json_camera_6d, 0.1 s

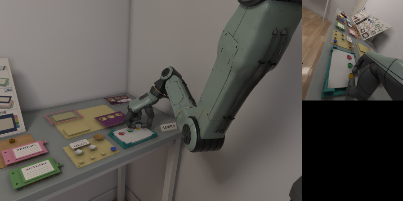R -58 120 921, -10 93 36, -98 -3 -21, 10, tips 22 35 128, 24 75 130, 8 54 75, -13 51 67. Base. Camera 461, 8 -93 -37
{"arm": {"position": [-0.058, 0.120, 0.921], "rotation": [0.182, 0.376, -0.908, -0.978, -0.027, -0.207], "gripper": 0.010, "thumb": [0.022, 0.035, 0.128], "index": [0.024, 0.075, 0.130], "middle": [0.008, 0.054, 0.075], "ring": [-0.013, 0.051, 0.067]}, "base": [0.000, 0.000, 0.000]}

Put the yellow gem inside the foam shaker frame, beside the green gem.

{"arm": {"position": [-0.057, 0.110, 0.916], "rotation": [0.134, 0.382, -0.915, -0.983, -0.068, -0.172], "gripper": 0.011, "thumb": [0.023, 0.034, 0.129], "index": [0.024, 0.075, 0.130], "middle": [0.008, 0.053, 0.077], "ring": [-0.014, 0.051, 0.069]}, "base": [0.000, 0.000, 0.000]}
